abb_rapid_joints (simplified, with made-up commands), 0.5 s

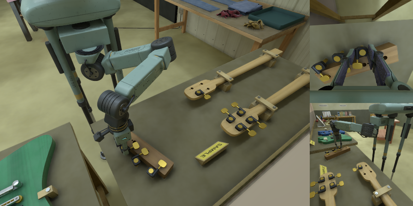R joints -59 108 81 115 68 90 30, 646 -17 63, -2 -3 -100, -100 -4 2, 35. Torso joints 619. Base. Camera 1001 -50 665, -62 30 -73, 45 89 -1
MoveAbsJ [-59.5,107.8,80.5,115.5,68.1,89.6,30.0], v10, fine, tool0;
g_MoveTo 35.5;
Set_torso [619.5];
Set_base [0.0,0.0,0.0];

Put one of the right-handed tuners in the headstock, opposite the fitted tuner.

MoveAbsJ [-65.2,110.6,69.7,115.4,65.1,94.8,21.2], v150, fine, tool0;
g_MoveTo 0.0;
Set_torso [617.8];
Set_base [0.0,-0.1,0.0];
